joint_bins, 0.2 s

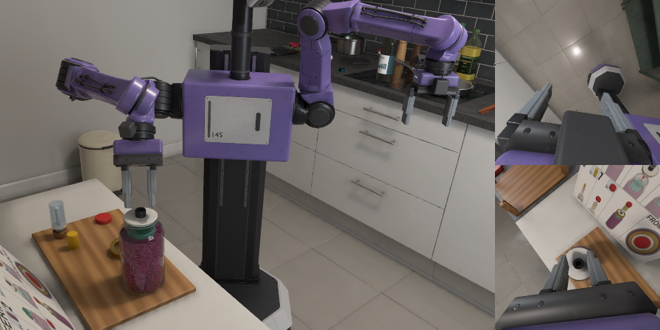R joints 121 41 72 87 72 81 13, 646 -191 213, 51 9 -86, 17 -99 0, 36. L joints 167 -14 -56 99 51 -103 -24, 344 475 314, 0 0 -100, 0 -100 0, 94. Torso joints 628. Base. Camera 1463 -9 687, -91 3 -42, 1 100 6

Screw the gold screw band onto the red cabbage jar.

134 138 129 129 143 140 90 97 128 127 128 128 128 128 128 255 128 128 128 128
